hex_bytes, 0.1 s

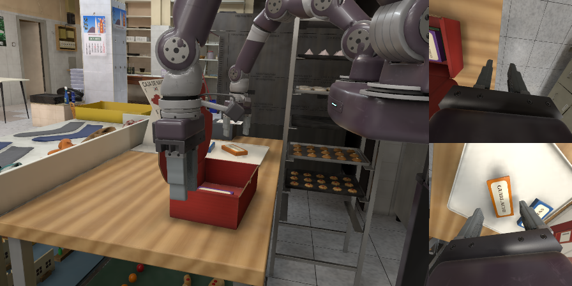R 96 264 1219, 0 100 0, -88 1 -47, 78. L -43 211 511, 6 100 -2, -30 0 -95, 34. Base. Camera 347, 1 25 97, 100 -4 0

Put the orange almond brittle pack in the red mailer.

7FE81A8A98018037E52B1800800800800800800A31800800800
